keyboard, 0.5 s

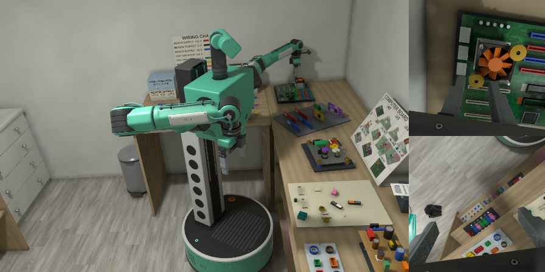R 26 726 1020, 0 100 0, 56 0 83, 110. L 550 966 2371, 0 100 0, -10 0 -99, 32. Base. Camera 1085, -6 51 86, 99 11 0

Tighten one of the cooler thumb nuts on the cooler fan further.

L> a1 f15 w1 q2
